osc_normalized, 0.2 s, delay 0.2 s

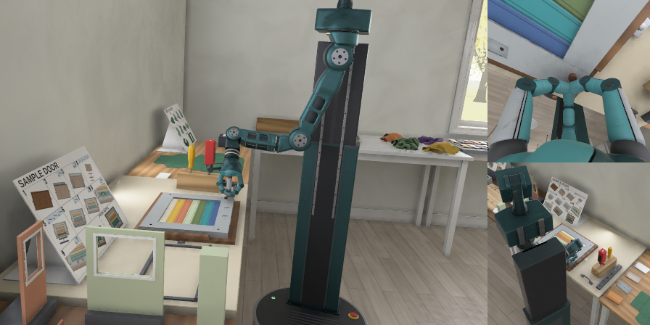R 225 -354 843, 0 0 -100, -97 -25 0, 0, tips 0 -6 136, 6 3 136, -6 3 136. Base. Camera 1743 135 1379, -93 -27 -24, -29 95 7

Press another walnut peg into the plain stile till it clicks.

[-0.087, 0.289, 0.001, 0.000, -0.003, -0.017, 0.88, 0.000, -0.144, 0.069, 0.156, 0.094, 0.094, -0.156, 0.094, 0.100, 0.000, 0.000, 0.000]
